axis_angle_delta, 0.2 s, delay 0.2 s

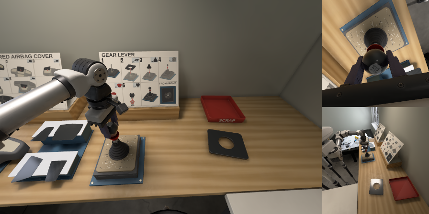R 548 242 201, 1 0 -100, -99 10 -1, 46. Base. Camera 254 13 575, 76 12 -63, 15 -99 0

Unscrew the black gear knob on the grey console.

position: 0.0 -0.1 0.0; rotation: -0.01 0.01 1.00 51.5; gripper: 3.6
base: 0.0 0.0 0.0
